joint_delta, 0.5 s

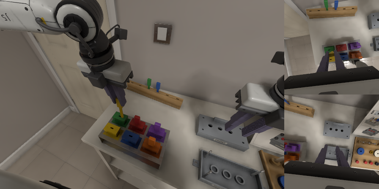R joints 117 51 -102 125 -82 86 -102, 404 -200 188, 20 -2 -98, -11 -99 0, 34. L joints 129 49 -110 125 -75 79 -116, 394 180 209, 20 -3 -98, -13 -99 0, 21. Torso joints 388. Base. Camera 149 23 502, 70 21 -69, 28 -96 0

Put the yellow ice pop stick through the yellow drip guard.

R500500500501499500501500 L516547503554502520516495 B500500500
